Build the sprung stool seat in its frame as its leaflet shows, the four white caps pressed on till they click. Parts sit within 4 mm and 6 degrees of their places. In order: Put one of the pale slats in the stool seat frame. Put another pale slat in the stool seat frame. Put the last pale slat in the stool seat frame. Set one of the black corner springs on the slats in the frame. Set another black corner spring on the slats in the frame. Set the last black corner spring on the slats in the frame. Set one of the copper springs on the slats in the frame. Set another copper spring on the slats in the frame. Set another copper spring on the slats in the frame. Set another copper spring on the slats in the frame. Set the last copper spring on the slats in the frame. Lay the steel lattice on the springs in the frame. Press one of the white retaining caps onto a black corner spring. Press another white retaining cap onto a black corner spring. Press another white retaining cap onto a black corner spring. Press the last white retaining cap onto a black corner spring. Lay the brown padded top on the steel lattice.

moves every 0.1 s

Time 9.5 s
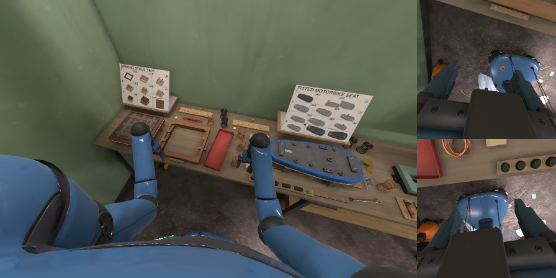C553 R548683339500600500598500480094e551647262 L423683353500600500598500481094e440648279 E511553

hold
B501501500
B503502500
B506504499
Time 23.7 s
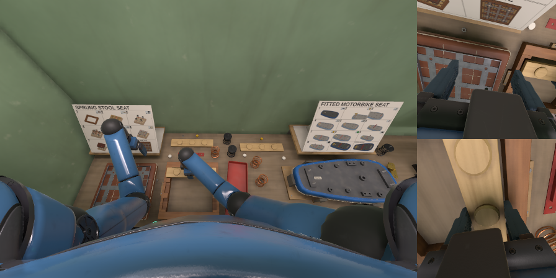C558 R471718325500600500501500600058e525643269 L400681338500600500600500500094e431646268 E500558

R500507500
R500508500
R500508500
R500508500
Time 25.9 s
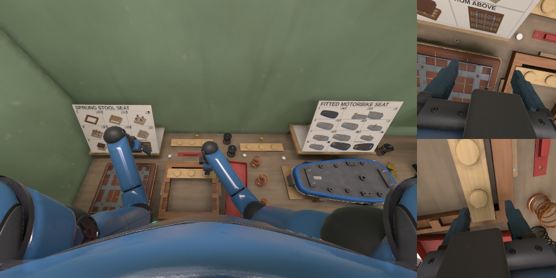C558 R497708330493600500500500600063e539648261 L405681339500598518600500500094e435649260 E500558

R552495509500500503500
R552494508500500503500
R552493507500500502500
R552491507500500502500
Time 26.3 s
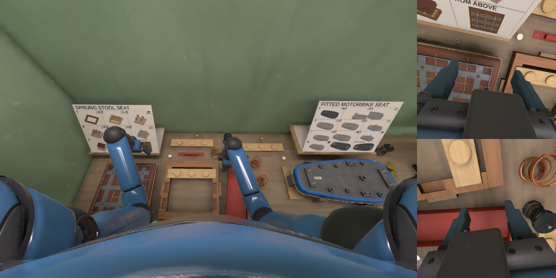C558 R520705333488599500500500600063e546649256 L405681339500598518600500500094e435649260 E500558

R551490508500500503500
R550488509500500503500
R545488508500500502500
R536488506500500501500
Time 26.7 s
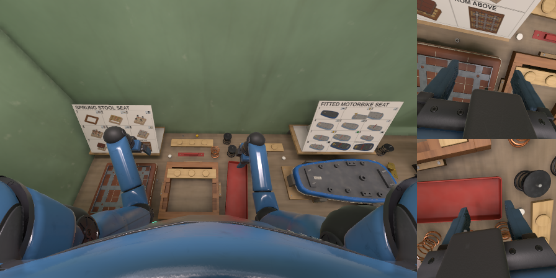C558 R541700337483599500500500600063e550649256 L405681339500598517600500500094e435649260 E500558

R523492503499500501500
R510496501
hold
hold
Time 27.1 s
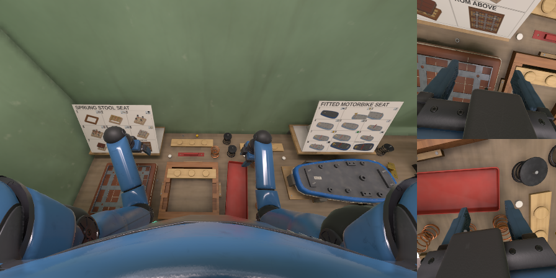C558 R545698337482598500500500600063e551649258 L405681339500598517600500500094e435649260 E500558

hold
hold
R500501500 L500500500
R500505500e500505499 L500505500e500505500
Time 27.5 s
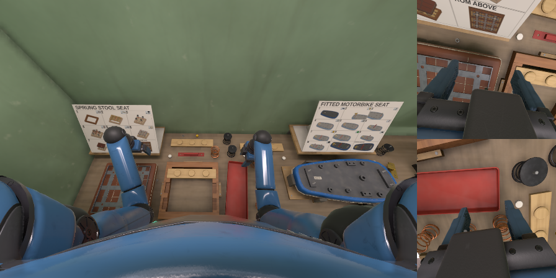C558 R545699338482598500500500600063e551649258 L405681340500598518600500500094e435648260 E500558

R500512500e500513499 L500512499e500513500
R500519500e500519499 L500519499e500519499
R500524500e500521499 L500524500e500521499
R500525500e500521499 L500526500e501521499
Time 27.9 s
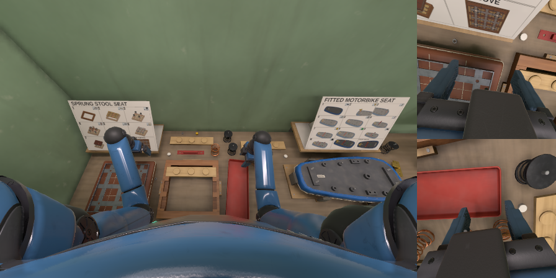C558 R545700337482598500500500600063e551648258 L405682339500598517600500500094e435647259 E500558

R500523500e500521499 L500523500e500521499
R500520500e500520499 L500519500e500520500
R500516500e500520500 L500516500e500519501
R500510500e500518500 L500510500e499517502
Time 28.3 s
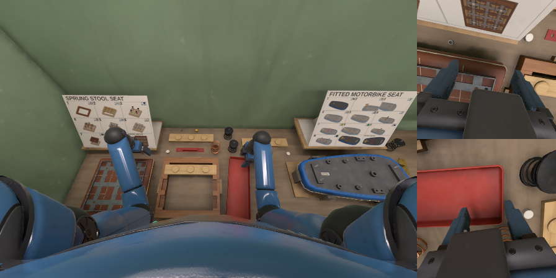C558 R545700337482598500500500600063e551648258 L405682339500598517600500500094e435648259 E500558

R500503500
hold
hold
hold
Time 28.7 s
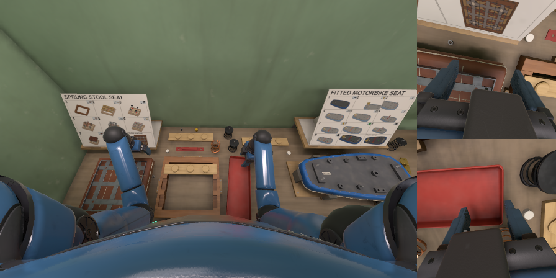C558 R545698338482598500500500600063e551649258 L405681339500598518600500500094e435649260 E500558

hold
R507490504501500500516 L510493500500506501500
R515480510502500500500 L520486501499513501500
R525477518502500500500 L528488505499516501500
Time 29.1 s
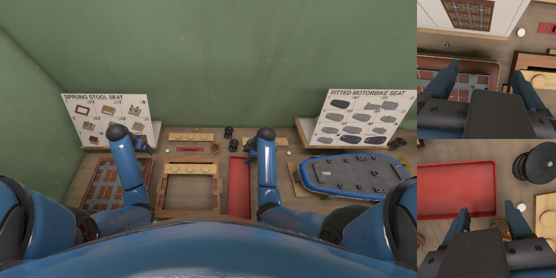C558 R550693341482598502500498600063e552649260 L411677340501599517599501487094e436649260 E500558

R533479524502501501500 L532493509499517502500
R536482529503501501500 L534495511499518502500
R537486530 L534496513499518502500
R538489531502501500500 L532498514500517502500
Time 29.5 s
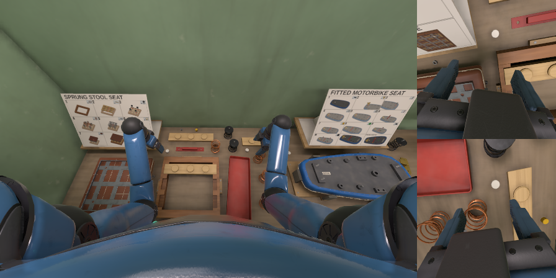C558 R566685353481598505501495600079e557645273 L426675345502599515592504461094e438648263 E500558

R538492532503501500500 L531499515500517502500
R538498531503501500500 L531498517499517502500
R537505530503501500500 L530498518499517502500
R533517528503501501500 L530499519500517502500
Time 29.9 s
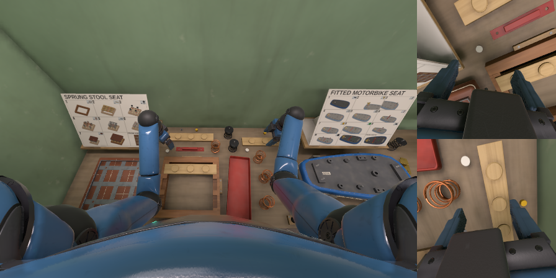C558 R582686367480598509503491600079e566638286 L440675353502599513578507438094e441646270 E500558

R527527523503501501500 L529500520500517502500
R516529513503501500500 L528502521500518502500
R506525505 L527503521500518503484
R501514501 L526504522500517503500
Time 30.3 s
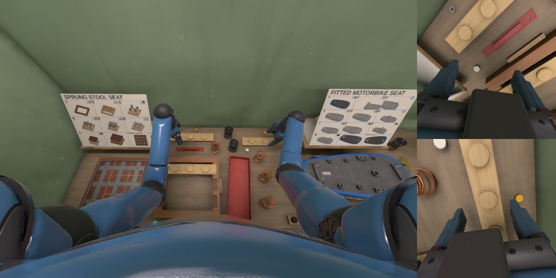C558 R588698372479597512504489599079e570633292 L452676362501599512558509419094e445643278 E500558

R500504500 L525506523500517502500
L524509523500517502500
L522513523500517502500
L519518522501517502500
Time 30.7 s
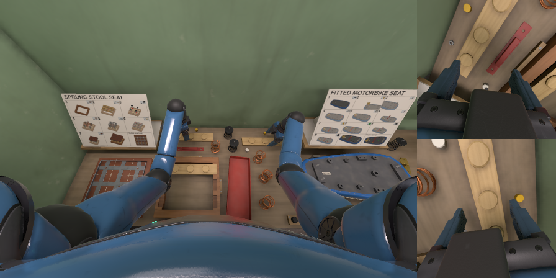C558 R589698373480597512504488599079e570633292 L462681373501599511534510407080e449638288 E500558

L516522520501517502500
L512526517501517503500
L508529514501517502500
L505529510501516502500
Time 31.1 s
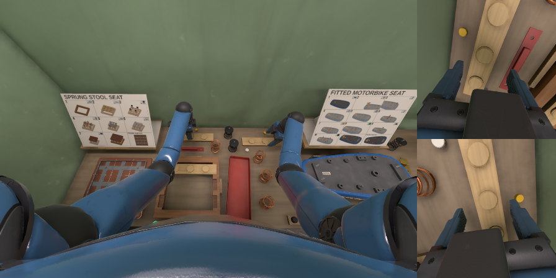C558 R589698373480597512504488599079e570633292 L467693380500599511508511401078e452633294 E500558

L502525506501513501500
L500515503501507500500
hold
R500499500501500500500 L499499500500500500500
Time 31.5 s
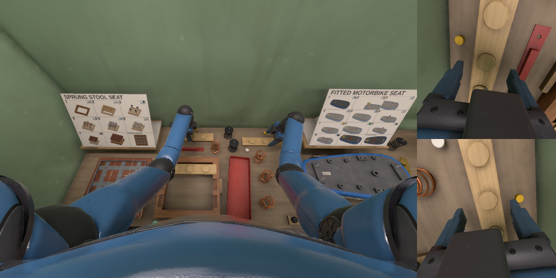C558 R589698373480597512504488599079e570633292 L468699382500599512499512401078e453632296 E500558

hold
hold
R499508502 L500508500
R498517503499499500500 L500517501
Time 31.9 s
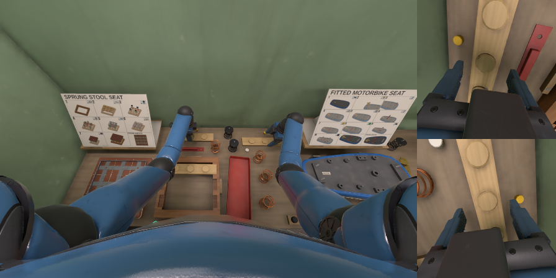C558 R588701373480597513504488599079e570633292 L468701382500599512499512401078e453632297 E500558

R497519503 L500519502
R496518503 L500518503
R496517502 L500517502
R497514501 L500514501
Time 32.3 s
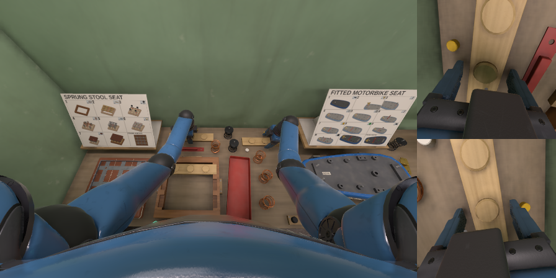C558 R587709374479597512503489599079e571631295 L468709383500599512499512401078e453629300 E500558

R498508500 L500508500
hold
R500500500
R500500500500500500460 L500500500500500500460
R500500500500500500460 L500500500500500500460
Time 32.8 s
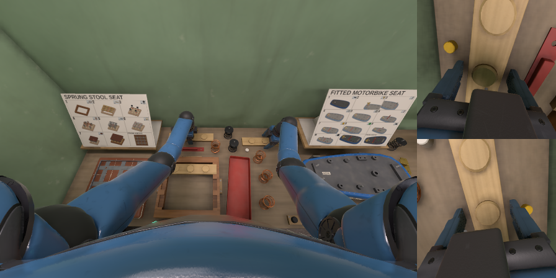C558 R586710375480597512503489599079e571630296 L468711383500599512499512401078e453628301 E500558

R500500500501500500460 L500500500500500500460
L500500500
R500500500500500500460 L500499500501500500460
R500499500500500500490 L500499500501500500490
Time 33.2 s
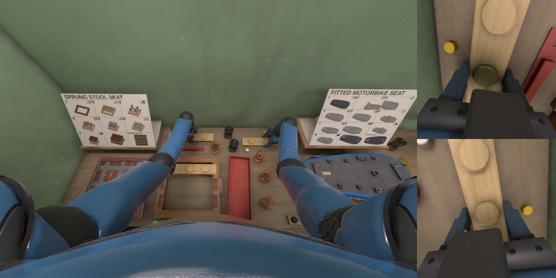C558 R586710375480597512503488599059e571630296 L468711383500599513499513401058e453629300 E500558

R500500500500500500490 L500499500500500500490
R500499500500500500490 L500499500500500500490
hold
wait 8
L500498500
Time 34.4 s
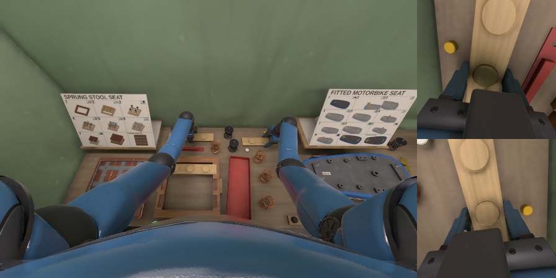C558 R586710375480597512503488599058e571630296 L468711383500599512499512401058e453629300 E500558

hold
hold
hold
R500487500 L501487499
R500474499 L502475499
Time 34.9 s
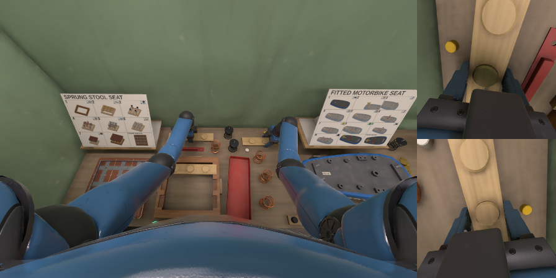C558 R586708374480597512503488599058e570631295 L468709383500599512499512401058e453630299 E500558

R497463493 L505473499
R492458486 L507477499
R486461478 L505486499
R480469471
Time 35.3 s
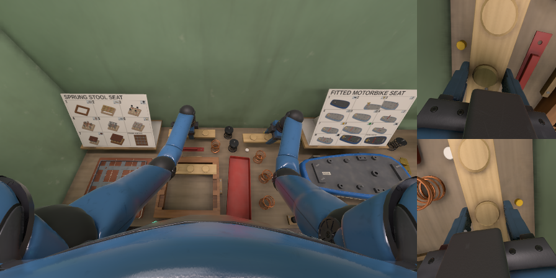C558 R583691369480597513503487599058e567637287 L470699383500599513499513401058e454631298 E500558

R473478467
R468485467
R464491471 L500499500
R462496477
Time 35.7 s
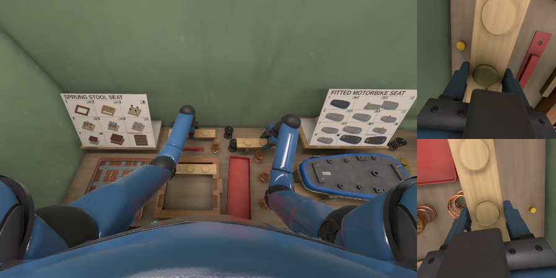C558 R570684355480597513503487599058e559645273 L470699383500599512499512401058e454631298 E500558

R466500486
R474502495
R486501500
R496500500
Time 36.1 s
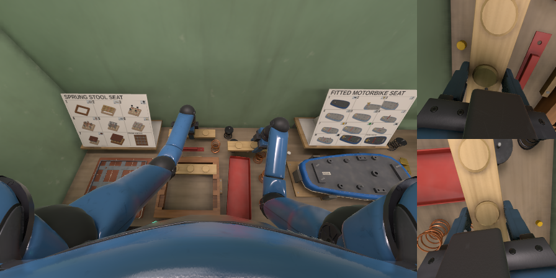C558 R559684352480597512503488599058e556647269 L470699383500599512499512401058e454631298 E500558

hold
R500499499
L500498499
R499494500e500495500 L500494499e500494501
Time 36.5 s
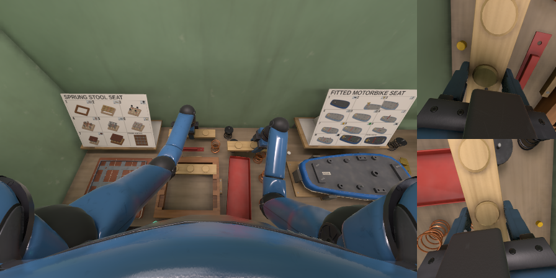C558 R558684352480597512503488599058e555647268 L470699383500599512499512401058e454631298 E500558

R500486500e500486500 L500486499e500486501
R500478500e500480500 L500479500e500480501
R500475499e500479501 L500475499e500479500
R500476499e500479501 L500475499e500479500
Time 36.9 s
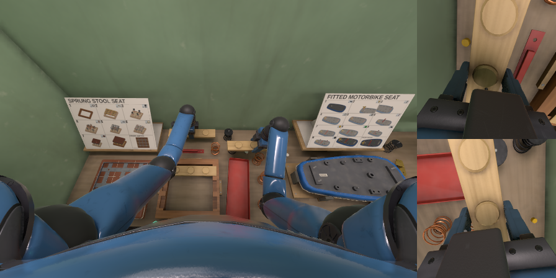C558 R558684352480597512503488599058e555646269 L470699383500599512499512401058e454631297 E500558

R500480499e500480500 L500480499e500479501
R500488499e500485499 L500488500e500484501
hold
R500499500
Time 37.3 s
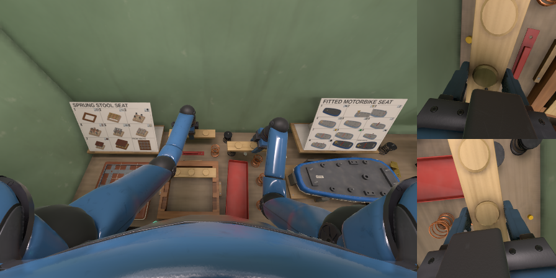C558 R558685352480597512503488599058e555647268 L470700383500599512499512401058e454631298 E500558

hold
hold
hold
L500499485
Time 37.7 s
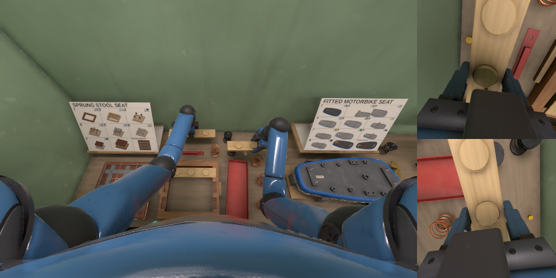C558 R558685352480597512503488599058e555647268 L470699383500599512499512401058e454631298 E500558

L500500471
L499500460
L499499453
L500499449
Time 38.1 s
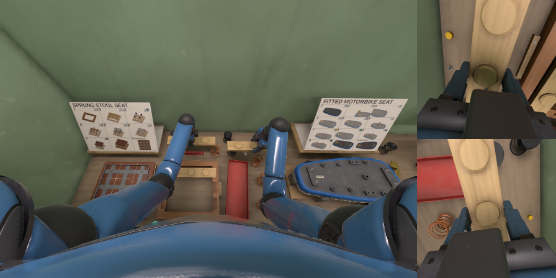C558 R558684352480597512503488599058e555647268 L470700366500599513499513401058e452641281 E500558

L500499449
L500499450
L500499451
L500499450
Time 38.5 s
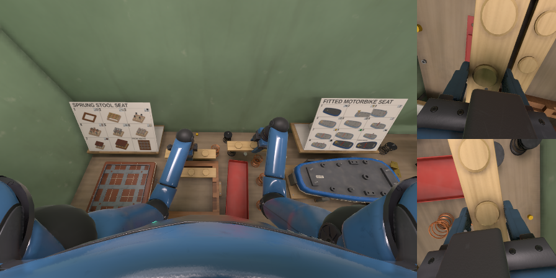C558 R558684352480597512503488599058e555647269 L470699344500599513499513401058e448649260 E500558

L500499450
L500498450
L500498450
L500499450
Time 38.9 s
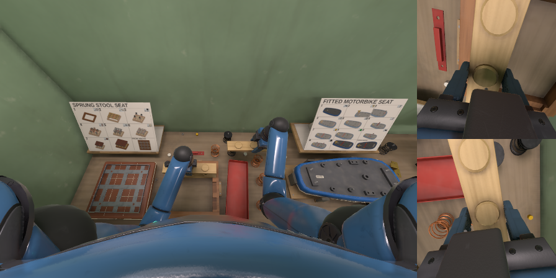C558 R558684352480597512503488599058e555647269 L470698322500599513499513401058e442651240 E500558

L500500450
L500500450
L500500450499500500500
L500502451
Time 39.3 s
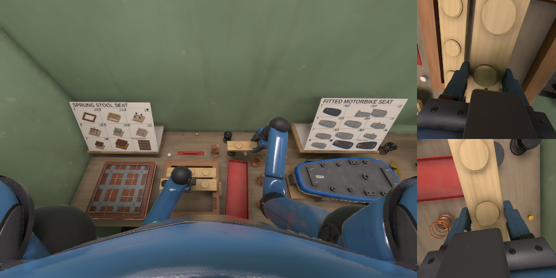C558 R558684352480597512503488599058e555647269 L470698300500599513499513401058e432648223 E500558

L500505454
L499509464
L499512476
L500508488
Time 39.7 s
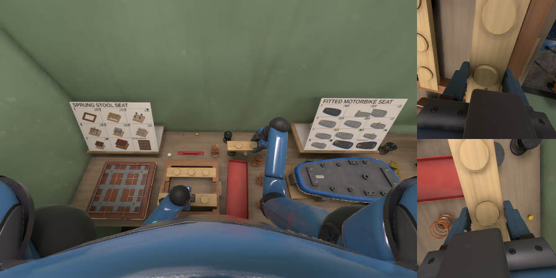C558 R559684352480597512503488599058e556647269 L470702284500599512499512401058e420643215 E500558

hold
L501499500
hold
hold
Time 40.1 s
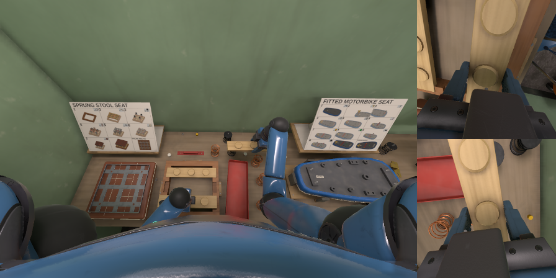C558 R558684352480597512503488599058e555647268 L470703283500599512499512401058e419643214 E500558

hold
L500510500
L501519501
L501519501
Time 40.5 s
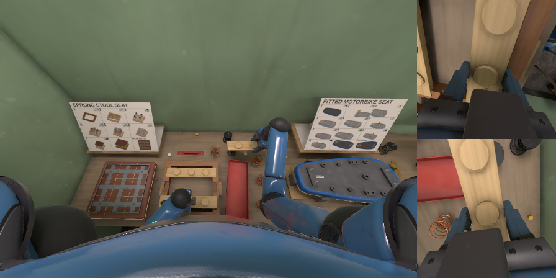C558 R559684352480597512503488599058e556647269 L471708283500599512499512401058e419643215 E500558

L500516500
L499512499
L500509499
L500508499
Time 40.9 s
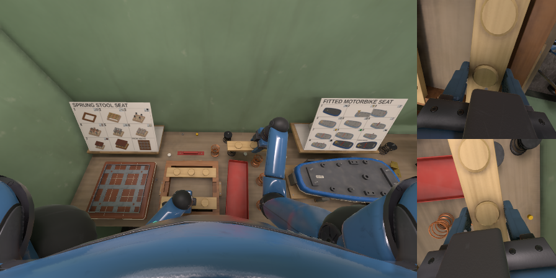C558 R558684352480597512503488599058e555647269 L471714283500599512499512401058e420643215 E500558

L500508500
L500508500
L500508500500500501500
hold
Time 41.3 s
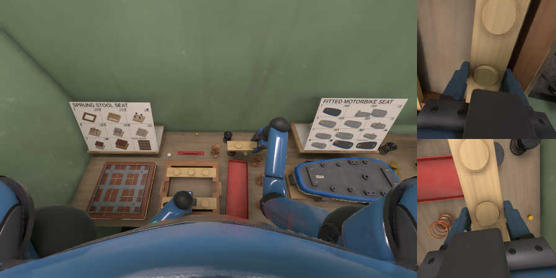C558 R558684352480597512503488599058e555647268 L471718283500599512499512401058e420644216 E500558

L499501499
hold
hold
L500499500
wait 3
L500500500500500500510
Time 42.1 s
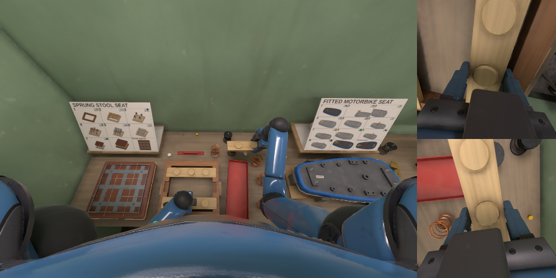C558 R558684352480597512503488599058e555647269 L471718283500599512499512401058e421644216 E500558

L500500500500500500504
R496501497 L500495499
R485505491 L500484499
R474508485 L497474505501500499500
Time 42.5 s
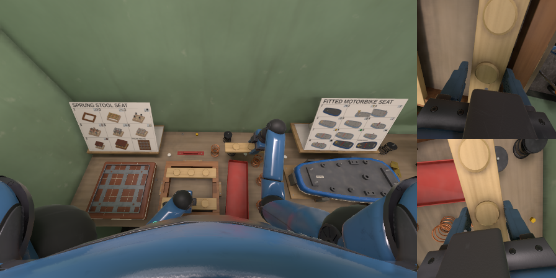C558 R554686349480597512503488599058e554647266 L470713283500599512499512401063e420644215 E500558

R465510480 L490471518502500498500
R459511476 L484474531503500497500
R457511476 L480483539502500497500
R458510477 L478491543502501498500
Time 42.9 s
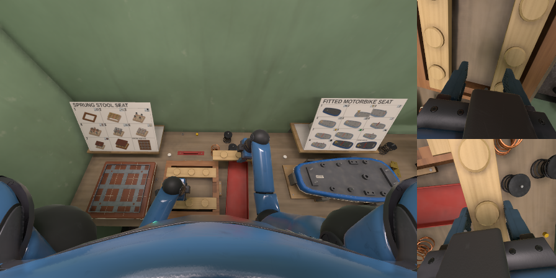C558 R536691340480597513503488599058e550650255 L463704298505599515499515401062e430645214 E500558

R458509477 L477496544502501498500
R457507476 L477499544503500498500
R456506475500500501500 L477500543503500498500
R456506475 L477501543503500497500
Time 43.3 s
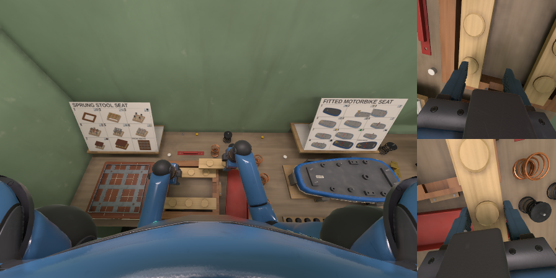C558 R517695328480597513503488599058e549650246 L453703317509598518499518402062e440649224 E500558

R456505476 L477502543502500497500
R456504477 L477502543502500498500
R456504477 L477503543503500498500
R456503476 L477503543503500497500
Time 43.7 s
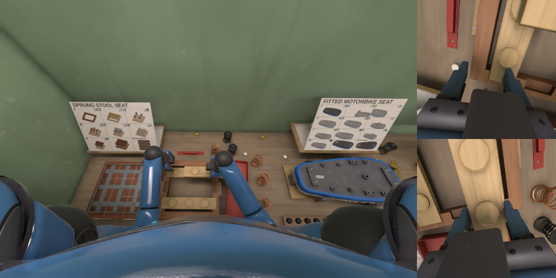C558 R497697318480597513503488599058e550651242 L443705336513597521500521402062e443651241 E500558

R456503476 L478503542502500497500
R456503476500501501500 L480503538502500498500
R457504477 L483503530502500499500
R460506480 L489501521
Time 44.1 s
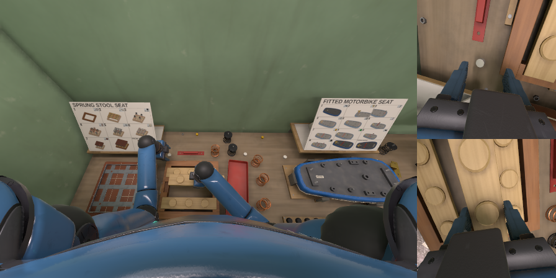C558 R478699307480597513504487599058e548651244 L435706351517596523500524403062e440649258 E500558

R470510485 L495500510501500500500
R481511491
R491505497
R498500499
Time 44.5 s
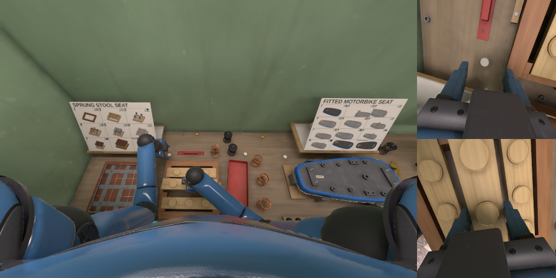C558 R471703304479597513504488599058e545650246 L434706353517596524500524403062e439649260 E500558

hold
hold
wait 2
R500500501
L500500500
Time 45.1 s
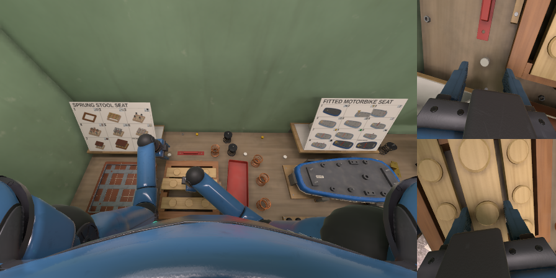C558 R471703304479597513504488599058e545650246 L434706353517596524500524403062e439649260 E500558

hold
L500500500
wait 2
R499507500
R499516500500499500500
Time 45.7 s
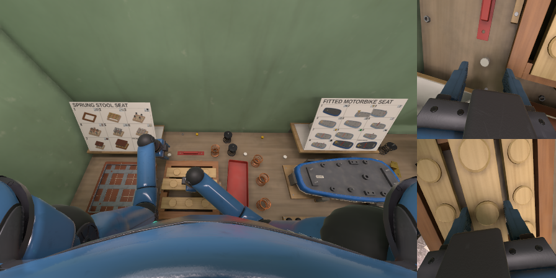C558 R471706304479597513504488599058e545650247 L434707353517596524500524403062e439649260 E500558

R499518499
R499515499
R500512500
R500509500
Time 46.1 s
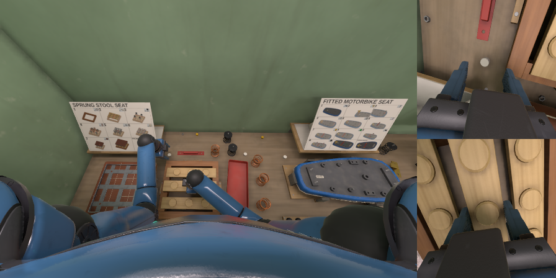C558 R470712304479597513503488599058e545650247 L434707353517596524500524403062e439649260 E500558

R500507500
R500507500
R500508500
R500508499
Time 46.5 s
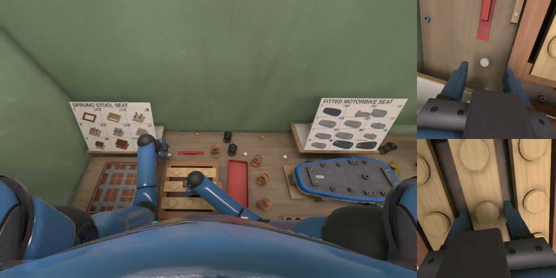C558 R470716304479597513503488599058e545650247 L434707353517596524500524403062e439649260 E500558

R500505499
hold
R500500500
hold
R500501500500500500510
R500501500500500500504
R500500500 L501500500500500500514
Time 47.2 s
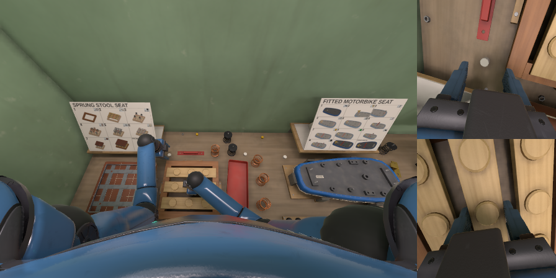C558 R470717304479597513503488599058e544650247 L434707353517596524500524403062e439649260 E500558

R500490500500501500500 L512501500499497499500
R501477501500503501500 L527502501498492498500
R514472502501508502500 L541501502497488498500
R530474504501514502500 L550500502497485497500
